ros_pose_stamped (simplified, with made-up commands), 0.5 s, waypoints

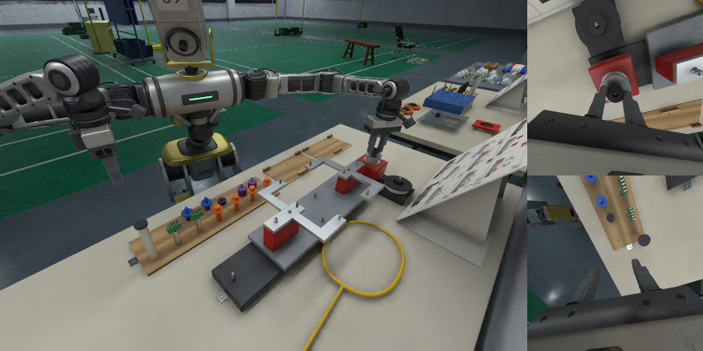R 330 -268 245, 0 0 -100, 100 9 0, 58. L 404 526 141, 0 0 -100, -27 -96 0, 29. Base. Camera 879 -180 559, -72 38 -58, 47 88 1
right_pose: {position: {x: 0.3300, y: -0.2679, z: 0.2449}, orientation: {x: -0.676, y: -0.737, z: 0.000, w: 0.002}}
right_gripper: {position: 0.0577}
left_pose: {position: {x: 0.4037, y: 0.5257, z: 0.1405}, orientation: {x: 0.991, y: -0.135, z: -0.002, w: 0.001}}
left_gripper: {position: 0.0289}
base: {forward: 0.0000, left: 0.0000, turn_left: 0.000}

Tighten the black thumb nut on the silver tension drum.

right_pose: {position: {x: 0.3302, y: -0.2681, z: 0.2446}, orientation: {x: -0.676, y: -0.737, z: 0.000, w: 0.002}}
left_pose: {position: {x: 0.4054, y: 0.5245, z: 0.1406}, orientation: {x: 0.777, y: -0.629, z: 0.003, w: 0.002}}
left_gripper: {position: 0.0186}
base: {forward: -0.0001, left: -0.0001, turn_left: 0.000}
